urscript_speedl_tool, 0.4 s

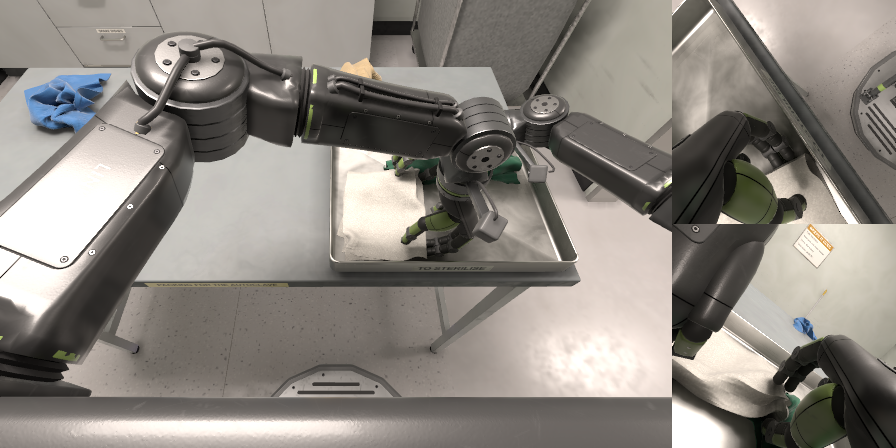R 140 470 407, -52 85 2, -85 -52 1, 35, tips 15 21 125, 24 72 125, 7 72 126, -10 40 66, -21 39 60. L 140 479 261, -55 84 0, -84 -55 0, 35, tips 15 -22 125, 24 -72 125, 6 -72 125, -10 -40 66, -22 -39 59. Base. Head 0 58. Camera 1329, 0 85 53, 100 0 0

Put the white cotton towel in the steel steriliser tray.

speedl(in_tool([-0.002, -0.001, -0.015, 0.00, 0.00, 0.00]), a=5) # right
rq_move(161) # right
set_thumb([0.000, 0.000, 0.000]) # right
set_index([0.000, 0.000, 0.000]) # right
set_middle([0.000, 0.000, 0.000]) # right
set_ring([0.000, 0.000, 0.000]) # right
set_little([0.000, 0.000, 0.000]) # right
speedl(in_tool([0.000, -0.001, -0.016, 0.00, 0.00, 0.00]), a=5) # left
rq_move(151) # left
set_thumb([0.000, 0.000, 0.000]) # left
set_index([0.000, 0.000, 0.000]) # left
set_middle([0.000, 0.000, 0.000]) # left
set_ring([0.000, 0.000, 0.000]) # left
set_little([0.000, 0.000, 0.000]) # left
set_base([0.000, 0.000, 0.000])
set_head([0.00, 0.00])
